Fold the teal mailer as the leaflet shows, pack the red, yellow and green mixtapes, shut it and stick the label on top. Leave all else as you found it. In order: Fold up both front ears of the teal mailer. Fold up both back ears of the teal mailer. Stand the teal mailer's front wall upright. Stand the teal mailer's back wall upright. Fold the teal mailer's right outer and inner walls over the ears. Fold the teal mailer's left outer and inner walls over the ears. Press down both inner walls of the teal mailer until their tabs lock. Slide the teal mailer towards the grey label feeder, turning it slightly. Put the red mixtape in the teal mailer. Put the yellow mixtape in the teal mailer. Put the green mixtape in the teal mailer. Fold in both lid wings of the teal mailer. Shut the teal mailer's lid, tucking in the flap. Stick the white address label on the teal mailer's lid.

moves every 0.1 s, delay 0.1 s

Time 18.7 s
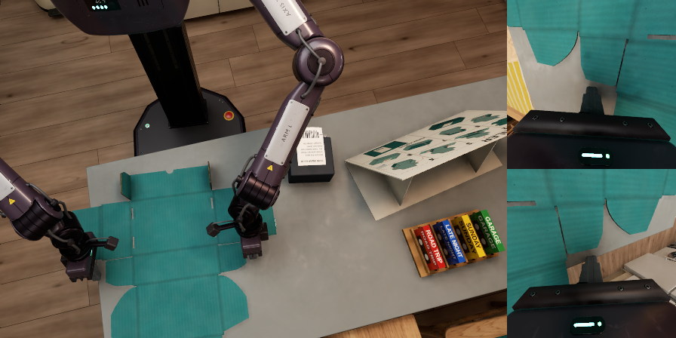C571 R396771260504591458513458410000e344668333 L498771274508591458489542590000e531672360

R507504503 L492503501
R511504503501500499500 L488504501
R514504504502499497500 L487504500500501503500
R513504504501499496500 L487504500500501505500
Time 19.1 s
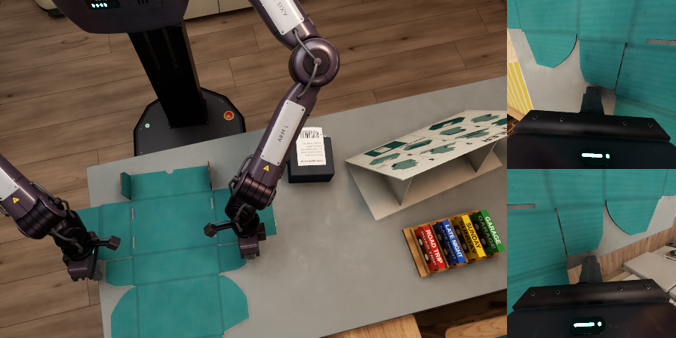C571 R397771261504590457512457410000e346668333 L497771274508590458489543590000e529673359

R511503503501499496500 L489503500500501505500
R509500503 L494500500
R509497503 L494496501
R510492503 L493492501
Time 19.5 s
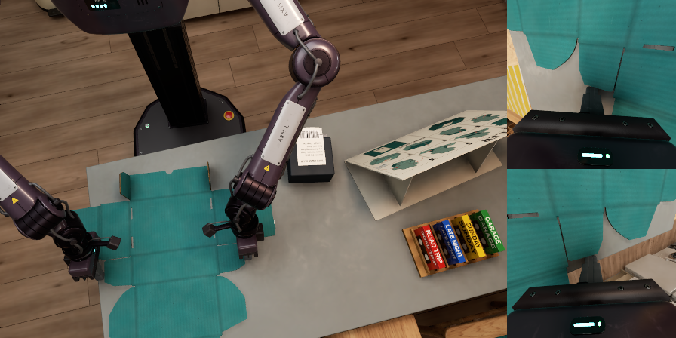C571 R398771261506591458511458410000e345668333 L495771274505591458487542590000e530673360

R509488503 L491488500
R510484504500499499500 L489484501500501501500
R512483504500499500500 L488482501500501500500
R514482504500499500500 L485481500500501499500
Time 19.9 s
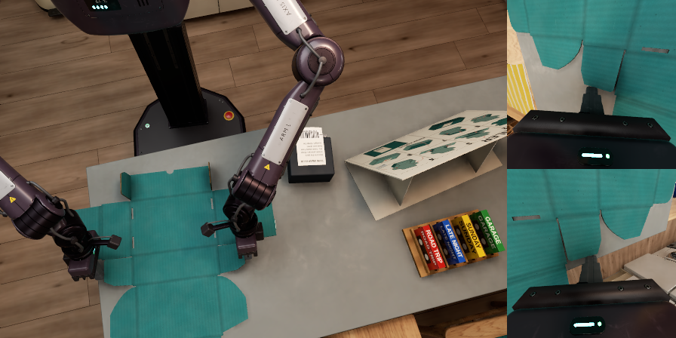C571 R399766261505591458512458410000e344666333 L495766274507591458487542590000e531671360

R517481504500499500500 L483481499500501499500
R521482505500499500500 L478483498e491493490
R525485505 L475486498
R527490505 L471490498
